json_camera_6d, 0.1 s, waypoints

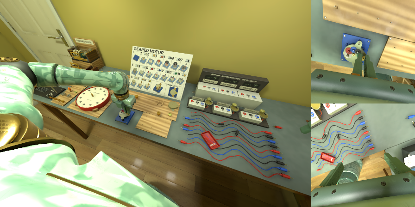R 526 104 307, 0 67 74, 87 37 -33, 110. L -161 44 596, 0 67 74, 94 25 -22, 7. Base. Camera 530, 0 -67 -74
{"right": {"position": [0.526, 0.104, 0.307], "rotation": [0.494, -0.647, 0.581, 0.869, 0.368, -0.330], "gripper": 0.110}, "left": {"position": [-0.161, 0.044, 0.596], "rotation": [0.332, -0.699, 0.634, 0.943, 0.247, -0.222], "gripper": 0.007}, "base": [0.000, 0.000, 0.000]}

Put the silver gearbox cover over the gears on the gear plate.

{"right": {"position": [0.526, 0.104, 0.307], "rotation": [0.494, -0.647, 0.580, 0.869, 0.368, -0.330], "gripper": 0.110}, "left": {"position": [-0.157, 0.035, 0.588], "rotation": [0.331, -0.701, 0.632, 0.943, 0.246, -0.222], "gripper": 0.008}, "base": [0.001, 0.000, 0.001]}
